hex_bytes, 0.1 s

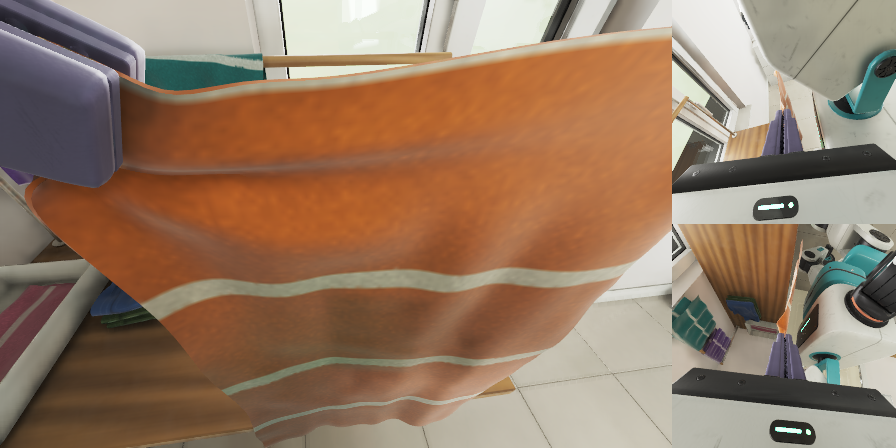R 157 11 82, -67 74 -2, 10 7 -99, 2. L -57 15 56, 86 49 15, 8 15 -98, 3. Base. Head 0 42. Camera 466, 0 67 74, 100 0 0

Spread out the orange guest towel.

800800800800800800FFF800800800800800800FFF800800800800800
